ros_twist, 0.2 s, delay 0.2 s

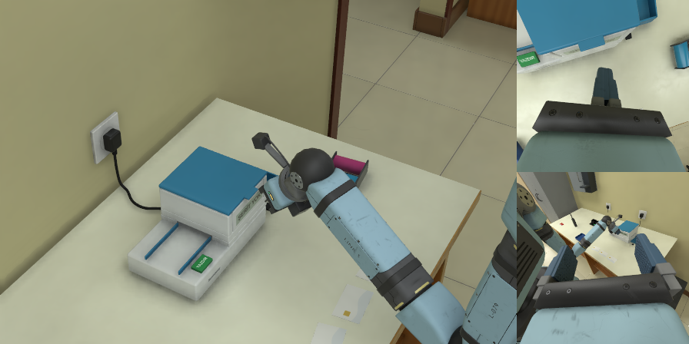R 429 -61 536, 0 100 -7, 100 1 4, 94. L 520 526 146, 54 19 -82, 33 -94 0, 0. Camera -639 880 1217, 74 -20 -64, -26 -97 1

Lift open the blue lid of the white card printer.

right_twist: {linear: {x: 0.000, y: 0.000, z: 0.000}, angular: {x: 0.00, y: 0.00, z: 0.00}}
right_gripper: {position: 0.094}
left_twist: {linear: {x: 0.016, y: 0.019, z: -0.051}, angular: {x: 0.00, y: 0.00, z: 0.00}}
left_gripper: {position: 0.000}
